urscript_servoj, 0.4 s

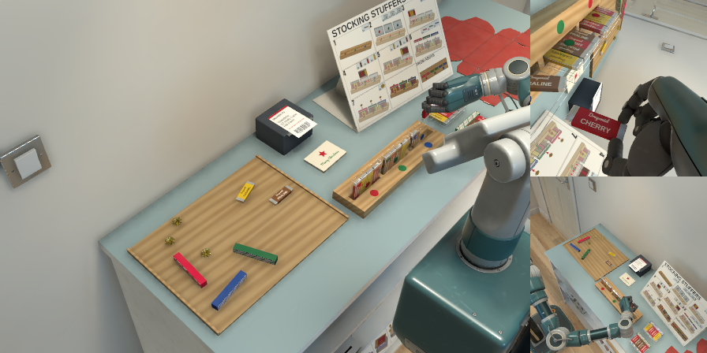R joints -24 65 42 76 131 -76 -149, 453 -549 168, 90 3 -43, -2 100 2, 10, tips 17 29 107, 18 63 108, 7 45 64, -10 42 56, -22 41 51. Torso joints 718. Base. Camera -89 588 1149, 48 -49 -73, -72 -69 -2
servoj([-0.4146, 1.1285, 0.7264, 1.3212, 2.2801, -1.3253, -2.6015])
rq_move(229)
set_thumb([0.017, 0.029, 0.107])
set_index([0.018, 0.063, 0.108])
set_middle([0.007, 0.045, 0.064])
set_ring([-0.010, 0.042, 0.056])
set_little([-0.022, 0.041, 0.051])
set_torso([0.718])
set_base([0.000, 0.000, 0.0000])

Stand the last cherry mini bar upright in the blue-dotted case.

servoj([-0.3896, 1.0897, 0.7308, 1.2902, 2.2674, -1.3139, -2.6701])
rq_move(255)
set_thumb([0.017, 0.032, 0.105])
set_index([0.019, 0.058, 0.105])
set_middle([0.007, 0.045, 0.063])
set_ring([-0.011, 0.043, 0.056])
set_base([0.000, 0.000, 0.0003])
